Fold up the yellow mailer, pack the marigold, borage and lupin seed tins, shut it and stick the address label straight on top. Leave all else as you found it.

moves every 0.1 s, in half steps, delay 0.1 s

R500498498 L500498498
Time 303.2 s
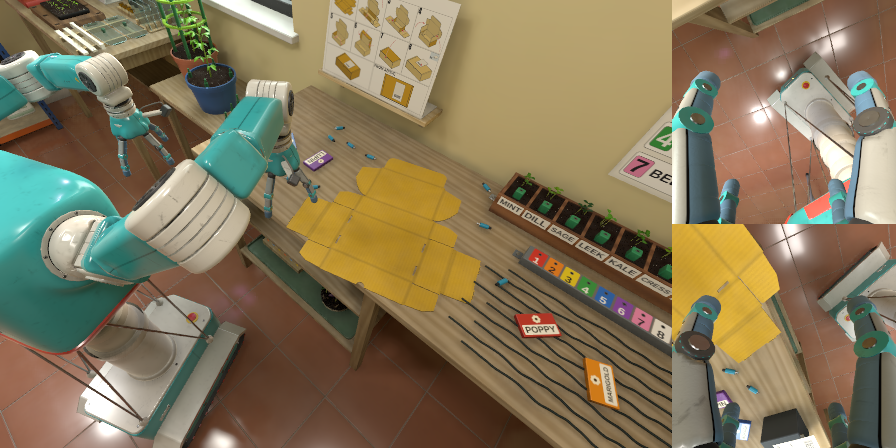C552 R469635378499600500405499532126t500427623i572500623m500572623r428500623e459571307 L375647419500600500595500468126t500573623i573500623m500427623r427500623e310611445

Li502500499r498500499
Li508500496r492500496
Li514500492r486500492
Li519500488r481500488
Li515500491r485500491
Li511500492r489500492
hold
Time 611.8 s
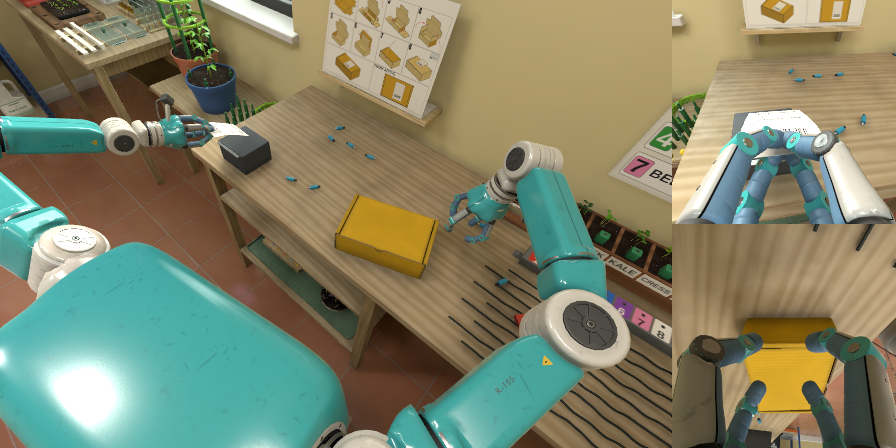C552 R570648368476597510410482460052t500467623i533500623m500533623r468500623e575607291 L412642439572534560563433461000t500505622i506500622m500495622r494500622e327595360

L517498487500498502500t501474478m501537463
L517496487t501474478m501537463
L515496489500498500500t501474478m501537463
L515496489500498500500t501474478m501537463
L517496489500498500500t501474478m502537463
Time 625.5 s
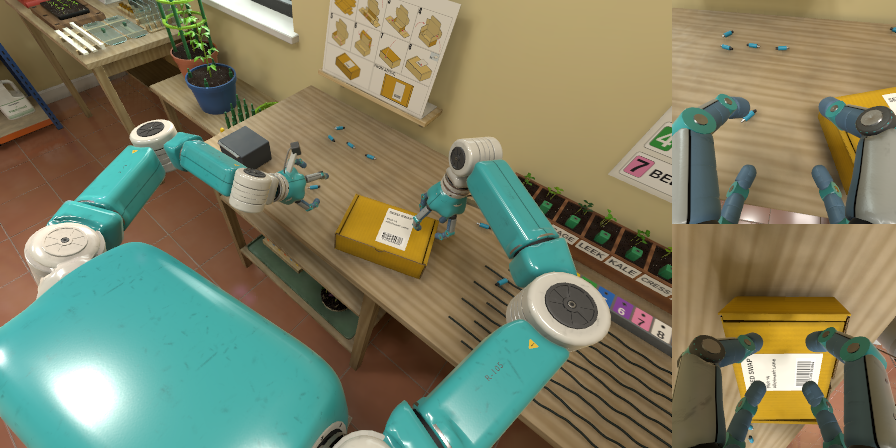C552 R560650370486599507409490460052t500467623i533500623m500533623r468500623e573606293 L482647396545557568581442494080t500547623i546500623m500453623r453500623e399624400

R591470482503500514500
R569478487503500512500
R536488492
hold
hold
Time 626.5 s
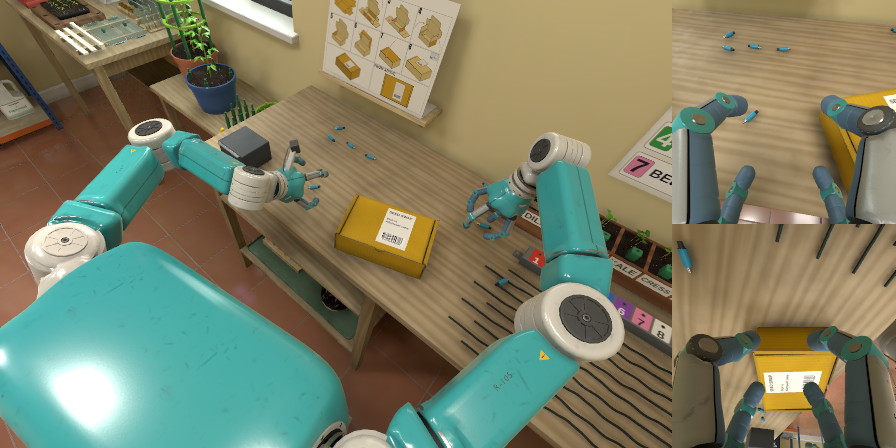C552 R579644367476597510410482460061t500462623i537500623m500537623r463500623e574606293 L481646397545557568581442494088t500551623i550500623m500450623r450500623e398624400

R520478499 L485478513
R512484499 L490484510
Lm500499500
hold
hold
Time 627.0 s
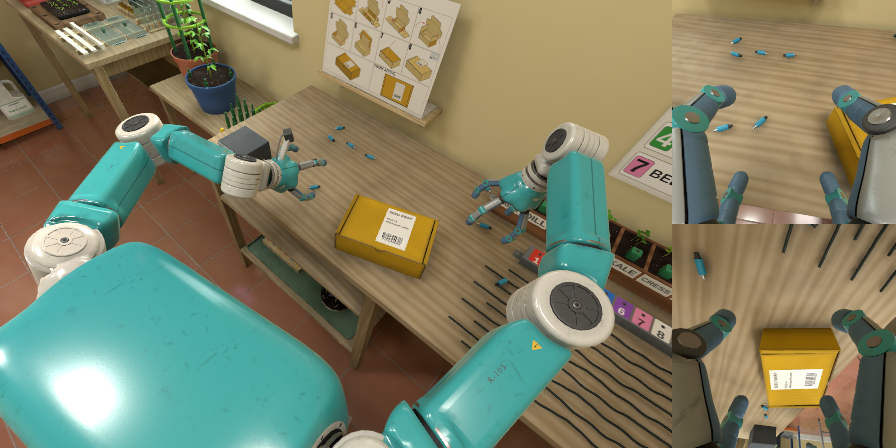C552 R583640368476597510410482460104t500441623i559500623m500559623r441500623e571604296 L478642400545557568581442494104t500559623i559500623m500441623r441500623e393621400

hold
hold
hold
hold
hold
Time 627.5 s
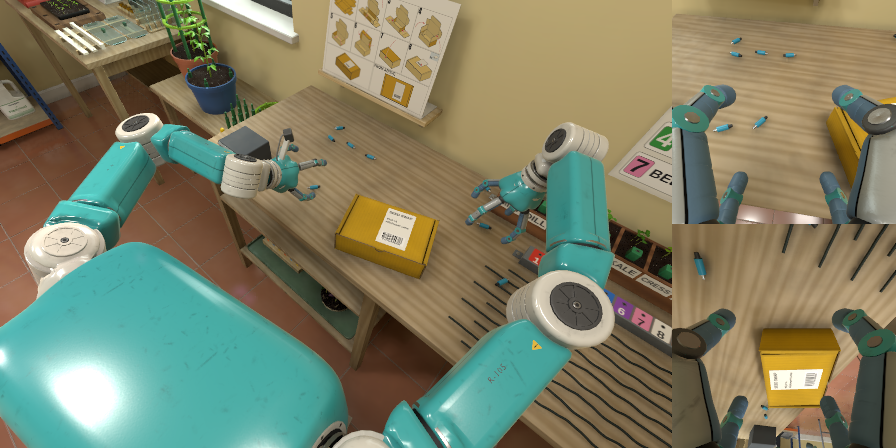C552 R583640368476597510410482460105t500441623i559500623m500559623r441500623e571604296 L479642400545557568581442494105t500559623i559500623m500441623r441500623e393621400

hold
hold
hold
hold
hold
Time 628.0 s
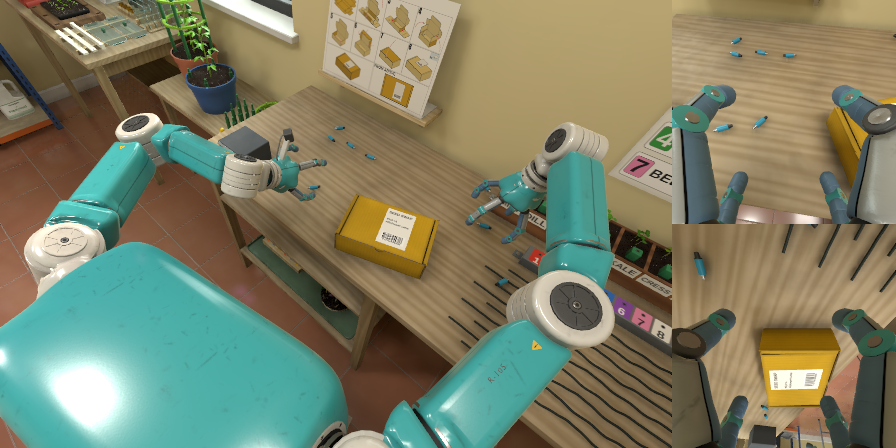C552 R583640368476597510410482460105t500441623i559500623m500559623r441500623e571604296 L479642400545557568581442494105t500559623i559500623m500441623r441500623e393621400

done
